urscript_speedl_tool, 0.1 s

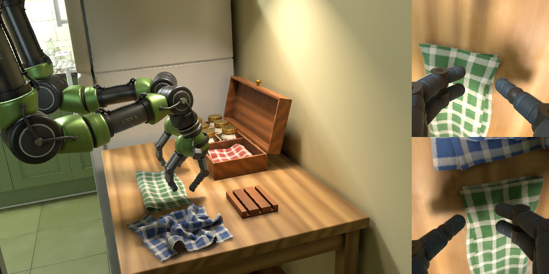R -93 476 996, -28 96 -8, -92 -29 -28, 34, tips 0 -26 146, 12 25 147, -12 25 147. L -141 478 1178, -30 95 -9, 91 31 27, 34, tips 0 26 146, 12 -25 147, -12 -25 147. Base. Camera 522, -2 33 94, 100 7 0

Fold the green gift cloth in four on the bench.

speedl(in_tool([0.034, 0.017, -0.060, 0.35, -0.14, 0.19]), a=5) # right
rq_move(169) # right
set_thumb([0.000, -0.021, 0.000]) # right
set_index([0.000, 0.018, 0.000]) # right
set_middle([0.000, 0.016, 0.000]) # right
speedl(in_tool([0.002, -0.012, -0.055, -0.41, 0.01, -0.01]), a=5) # left
rq_move(186) # left
set_thumb([0.000, 0.000, 0.000]) # left
set_index([0.000, 0.000, 0.000]) # left
set_middle([0.000, 0.000, 0.000]) # left
set_base([0.000, 0.000, 0.00])
